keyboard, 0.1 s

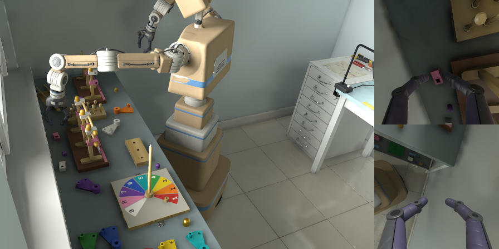R -197 870 1967, -33 93 16, -61 -34 72, 35, tips 0 -27 146, 0 25 146. L -523 981 1307, -13 99 -4, 96 14 23, 31, tips 0 24 146, 0 -24 147. Base. Camera 1051, 5 58 81, 100 -9 0

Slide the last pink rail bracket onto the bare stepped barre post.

R> x1 L> d1 f2 s8 q2
